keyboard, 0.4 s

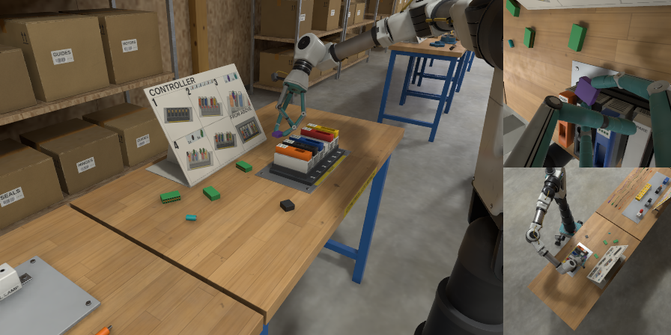R 90 430 1046, -36 79 -49, 75 56 36, 49, tips 0 53 154, 13 5 196, -23 11 199. Base. Camera 1398, 1 48 88, 100 -2 0

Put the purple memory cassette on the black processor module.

> d17 r18 s4 k9 e19 l12 x15 index 1 1 0 middle 2 1 0
